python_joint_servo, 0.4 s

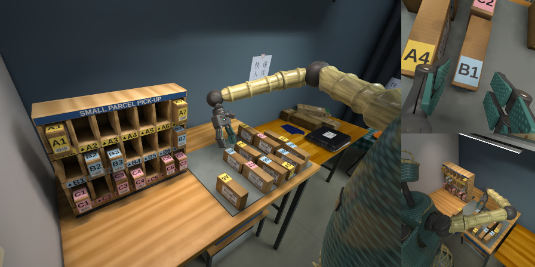R joints 95 54 69 95 -61 -92 -125, 654 -314 108, -52 17 -83, 31 95 -1, 57. Torso joints 703. Base. Camera 272 433 649, 51 -69 -51, -79 -61 4
arm.servo_j([1.651, 0.944, 1.206, 1.665, -1.063, -1.598, -2.181])
arm.gripper.move(0.057)
torso.move(0.703)
base.move(0.000, 0.000, 0.000)

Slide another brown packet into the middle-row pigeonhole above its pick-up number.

arm.servo_j([1.600, 0.924, 1.178, 1.637, -1.091, -1.537, -2.211])
